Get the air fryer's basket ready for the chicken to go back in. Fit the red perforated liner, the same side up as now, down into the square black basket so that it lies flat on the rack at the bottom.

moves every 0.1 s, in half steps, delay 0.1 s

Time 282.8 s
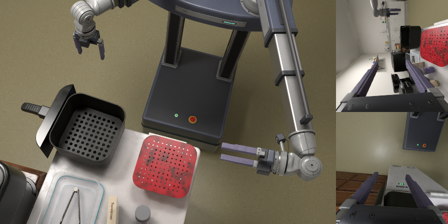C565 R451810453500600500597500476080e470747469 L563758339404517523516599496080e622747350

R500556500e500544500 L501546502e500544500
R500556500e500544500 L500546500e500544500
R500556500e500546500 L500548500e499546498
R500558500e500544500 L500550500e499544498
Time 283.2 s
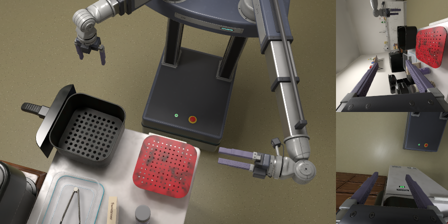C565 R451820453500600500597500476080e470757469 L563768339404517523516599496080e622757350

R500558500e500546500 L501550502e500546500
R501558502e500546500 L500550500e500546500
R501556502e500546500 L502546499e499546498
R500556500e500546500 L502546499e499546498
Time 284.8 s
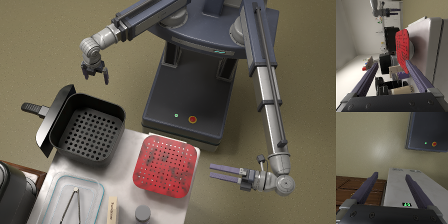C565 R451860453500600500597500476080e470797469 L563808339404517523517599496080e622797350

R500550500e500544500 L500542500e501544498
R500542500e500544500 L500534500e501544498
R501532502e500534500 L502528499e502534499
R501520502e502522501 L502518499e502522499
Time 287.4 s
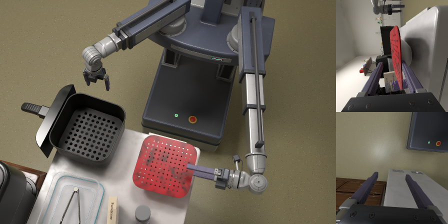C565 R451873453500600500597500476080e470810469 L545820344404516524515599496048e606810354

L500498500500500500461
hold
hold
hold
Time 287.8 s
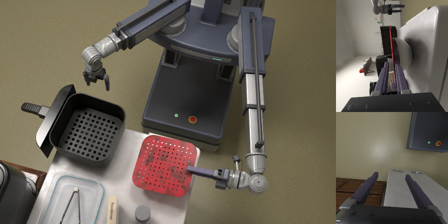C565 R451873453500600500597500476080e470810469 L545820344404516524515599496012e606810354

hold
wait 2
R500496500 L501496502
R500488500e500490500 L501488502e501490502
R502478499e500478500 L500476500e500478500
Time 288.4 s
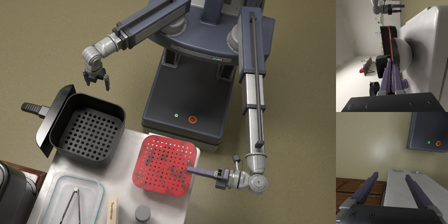C565 R451872453500600500597500476080e470810469 L545820344404516524515599496002e606810354

R502466499e502468499 L500464500e500468500
R500454500e500460500 L500452500e500460500
R501444502e500454500 L501442502e502454501
R501440502e501454502 L501438502e502454501
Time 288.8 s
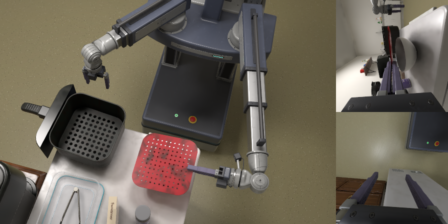C565 R451866453500600500597500476080e470804469 L545814344404516524515599496002e606804354

R500440500e500454500 L502440501e502454501
R500440500e500456500 L502442499e502456499
R500440500e500456500 L500446500e500456500
R501442502e500456500 L500448500499500498500e500456500
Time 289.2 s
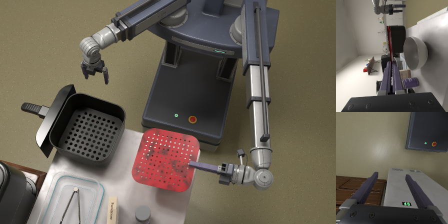C565 R451856453500600500597500476080e470793469 L545803344404514524514599497002e606793354

R500438500e500456500 L500444500e500456500
R500440500e500456500 L500444500e500456500
R500440500e500456500 L501448502e501456502
R501438502e501454502 L501446502e501454502
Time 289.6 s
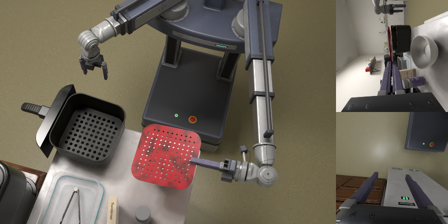C565 R451846453500600500597500476080e470783469 L545792344404514524514599497002e606783354

R501438502e501454502 L501444502e500454500
R502438499e500454500 L500446500e500454500
R502440499e500454500 L500448500e500454500
R500440500e500454500 L500446500e500454500
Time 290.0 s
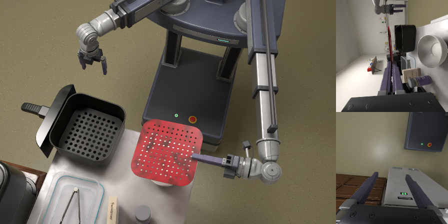C565 R451836453500600500597500476080e470773469 L545782344404514524514599497002e606773354

R501440502e500456500 L501446502e500456500
R500444500e500456500 L502452501e500456500
R500454500e500456500 L502460499e500456500
R500468500e500470500 L500472500e500470500
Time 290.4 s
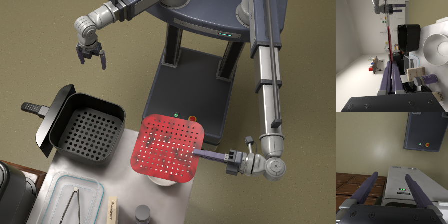C565 R451827453500600500597500476080e470763469 L545774344404514524514599497002e606763354

R501484502e501486502 L500484500e500486500
hold
hold
L478502512500500500500
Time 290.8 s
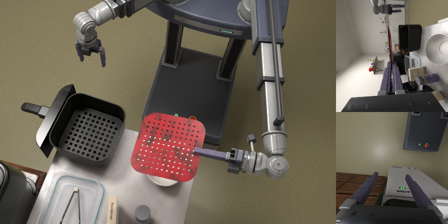C565 R451822453500600500597500476080e470759469 L545770344404516524515599496002e606759354

L450508523499502496500
R500498500 L424514534498502494500
L413516539498502492500
L408518543496502493500
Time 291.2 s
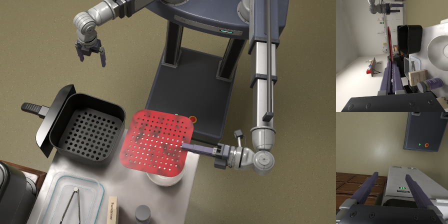C565 R451822453500600500597500476080e470759469 L536772348405519525519598495002e598759357

L406518543496504493500
L407518541498504492500
L407518541498502492500
L408518543498502492500
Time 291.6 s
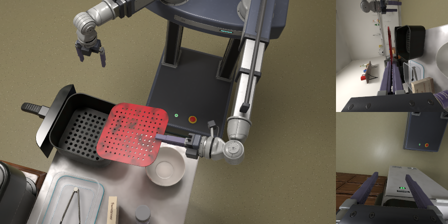C565 R451822453500600500597500476080e470759469 L513777357408527527526596492002e580759364

L408516543498502492500
L406516543498504492500
L406516543498504492500
L406516543498502492500
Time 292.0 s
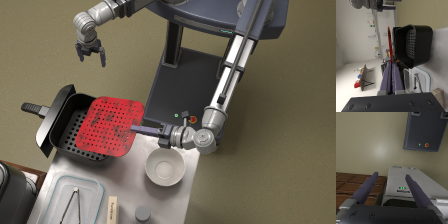C565 R451822453500600500597500476080e470759469 L493781366410534528533594490002e561759371

L409516540496502493500
L426512534498502494500
L446508524499502496500
L474502513
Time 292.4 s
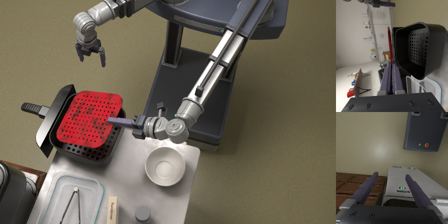C565 R451822453500600500597500476080e470759469 L475785374413540529538592488002e543759377

hold
hold
hold
L497510503498500494500
L491526504496500486500
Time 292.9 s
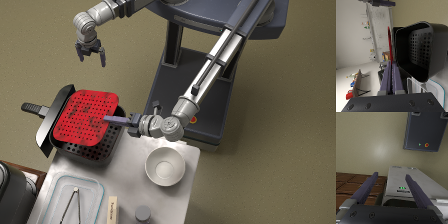C565 R451822453500600500597500476080e470759469 L473785375413541529539591487002e540759378

L483538506493500481500
L477546508492500477500
L473548509492500475500
L472546511492500475500
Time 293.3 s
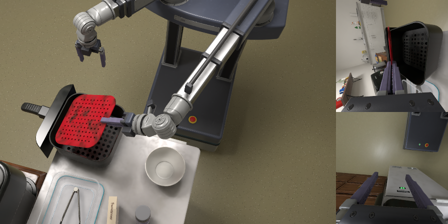C565 R451822453500600500597500476080e470759469 L469793376420554527551584483002e533759380

L472540511492500477500
L476530510494500483500
L481520507497500488500
L488514503497500490540
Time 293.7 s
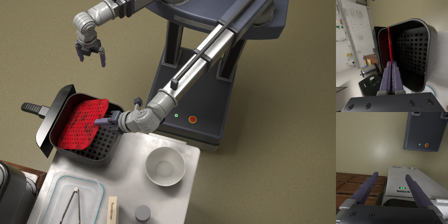C565 R451822453500600500597500476080e470759469 L463802378430568523564573479002e522759383

L495506503499500496540
L499498502500500500540
L501496502501500502540
L500496500501500502540
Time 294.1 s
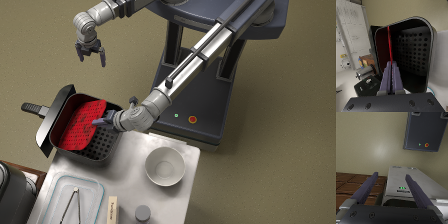C565 R451822453500600500597500476080e470759469 L461804379433571522568570478006e519759384

L502498499500500500540
L502498499500500500540
L502498499500500500540
L502498499500500500538
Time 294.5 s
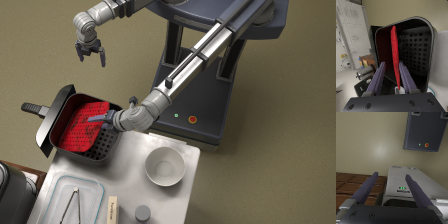C565 R451822453500600500597500476080e470759469 L461804379433571522568570478042e519759384

hold
hold
hold
hold
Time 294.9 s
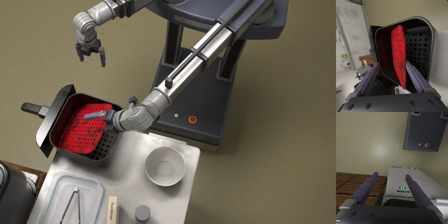C565 R451822453500600500597500476080e470759469 L461804379433571522568570478073e519759384

hold
hold
L502510501498500492500
L502524501494500483500
L504534499492500477500
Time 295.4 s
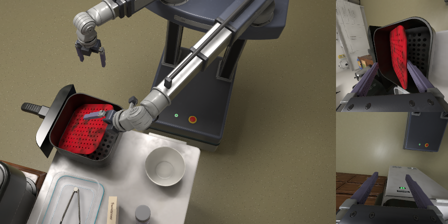C565 R451822453500600500597500476080e470759469 L461806379436574521570567477080e518759384

L510536497491500473500
L510538497490500470500
L510536497490500468500
L510532497490500468500
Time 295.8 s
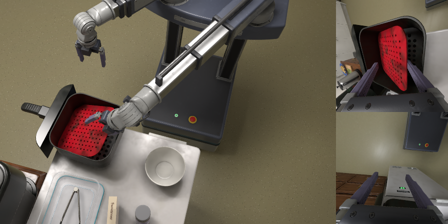C565 R451822453500600500597500476080e470759469 L463814378453587516582550473080e511759387

L510528497490500468500
L510524497490500468500
L510520497488500468500
L510514497488500470500
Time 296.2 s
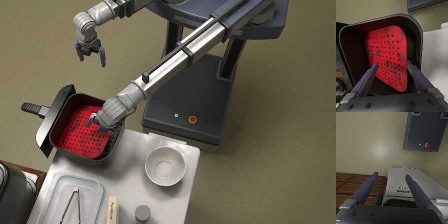C565 R451822453500600500597500476080e470759469 L465820377475596509592527470080e500759389

L510510497490500470500
L510506497491500471500
L510502497492500475500
hold
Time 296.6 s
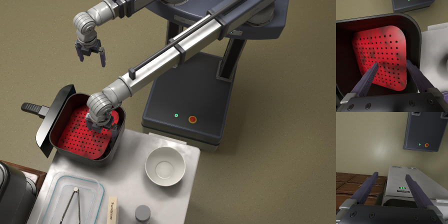C565 R451822453500600500597500476080e470759469 L467822377496600501595504469080e489759392

L504498499499500496500
hold
hold
hold
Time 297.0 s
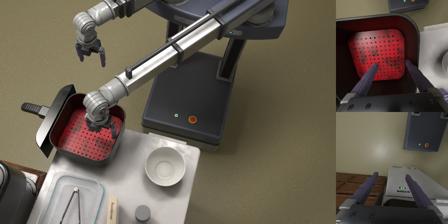C565 R451822453500600500597500476080e470759469 L467822377500600500595500469080e487759393

hold
R502494499 L501494502
R502484499e500488500 L501484502e498488501
R502470499e500474500 L502470499e498474501
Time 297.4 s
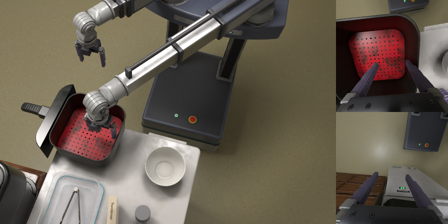C565 R451822453500600500597500476080e470759469 L467822377500600500595500469080e487759393

R502456499e500462500 L502456499e500462500
R502444501e500454500 L502444499e500454500
R502438501e500454500 L502438499e498454501
R502438499e500454500 L502440499e500454500
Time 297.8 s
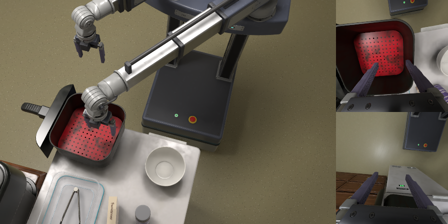C565 R451813453500600500597500476080e470752469 L467813377500600500595500469080e487752393

R502438499e500454500 L502438499e500454500
R502438499e500454500 L502438499e498454501
R502438499e500456500 L502440499e498456501
R502440499e500456500 L502440501e498456501
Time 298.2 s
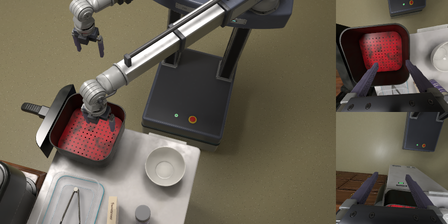C565 R451804453500600500597500476080e470742469 L467804377500600500595500469080e487742393

R502438499e500454500 L502440501e498454501
R502442501e500456500 L502442499e498456501
R502448501e500456500 L502448499e498456501
R502462499e500464500 L502462499e498464501
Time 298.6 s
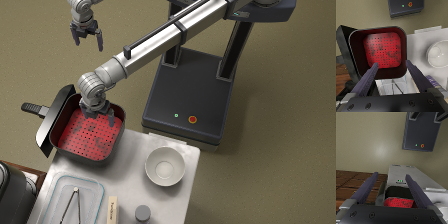C565 R451793453500600500597500476080e470732469 L467793377500600500595500469080e487732393

R502480499 L502480499
hold
hold
hold
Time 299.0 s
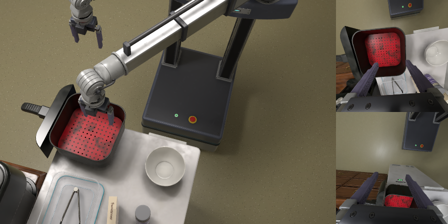C565 R451790453500600500597500476080e470727469 L467790377500600500595500469080e487727393

hold
hold
hold
hold
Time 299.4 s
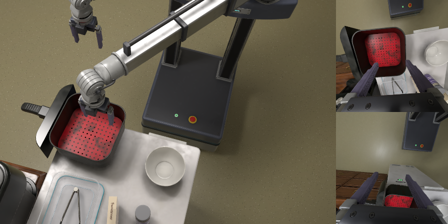C565 R451790453500600500597500476080e470727469 L467790377500600500595500469080e487727393

hold
hold
hold
hold
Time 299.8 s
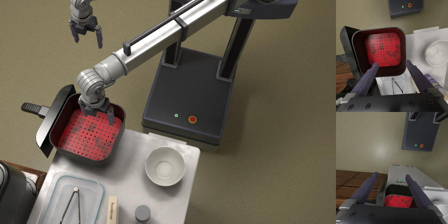C565 R451790453500600500597500476080e470727469 L467790377500600500595500469080e487727393

done
